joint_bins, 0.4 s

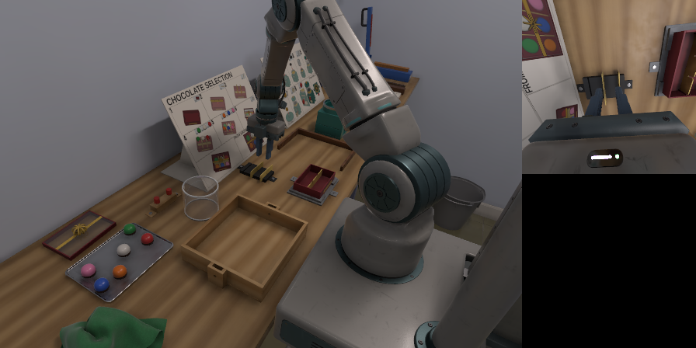R joints 23 47 -18 99 23 37 36, 489 -311 75, 0 0 -100, -100 -1 0, 24. Torso joints 593. Base. Camera 50 521 636, 39 -73 -56, -86 -50 6

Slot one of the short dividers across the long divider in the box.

127 136 130 121 129 127 131 55 128 128 128 128
